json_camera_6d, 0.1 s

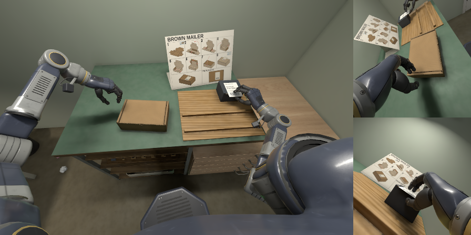R 331 -124 718, -42 -29 86, -26 -87 -42, 25, tips 15 27 124, 24 67 126, 6 67 125, -10 40 66, -22 39 59. L -305 -79 625, -1 61 79, -92 29 -24, 32, tips 15 -24 125, 24 -70 125, 6 -70 126, -10 -40 66, -21 -39 59. Base. Head -14 54. Camera 1419, 0 -58 -81
{"right": {"position": [0.331, -0.124, 0.718], "rotation": [-0.867, 0.403, -0.293, -0.263, -0.870, -0.418], "gripper": 0.025, "thumb": [0.015, 0.027, 0.124], "index": [0.024, 0.067, 0.126], "middle": [0.006, 0.067, 0.125], "ring": [-0.010, 0.040, 0.066], "little": [-0.022, 0.039, 0.059]}, "left": {"position": [-0.305, -0.079, 0.625], "rotation": [0.380, 0.733, -0.564, -0.925, 0.294, -0.241], "gripper": 0.032, "thumb": [0.015, -0.024, 0.125], "index": [0.024, -0.070, 0.125], "middle": [0.006, -0.070, 0.126], "ring": [-0.010, -0.040, 0.066], "little": [-0.021, -0.039, 0.059]}, "base": [0.000, 0.000, 0.000], "head": [-0.251, 0.950]}

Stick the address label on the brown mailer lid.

{"right": {"position": [0.331, -0.125, 0.718], "rotation": [-0.867, 0.403, -0.293, -0.263, -0.870, -0.418], "gripper": 0.015, "thumb": [0.015, 0.031, 0.124], "index": [0.024, 0.060, 0.126], "middle": [0.006, 0.063, 0.125], "ring": [-0.010, 0.040, 0.066], "little": [-0.021, 0.039, 0.060]}, "left": {"position": [-0.305, -0.079, 0.625], "rotation": [0.380, 0.733, -0.564, -0.925, 0.295, -0.240], "gripper": 0.031, "thumb": [0.015, -0.023, 0.124], "index": [0.024, -0.070, 0.125], "middle": [0.006, -0.070, 0.126], "ring": [-0.010, -0.040, 0.066], "little": [-0.021, -0.039, 0.059]}, "base": [0.000, 0.000, 0.000], "head": [-0.248, 0.949]}
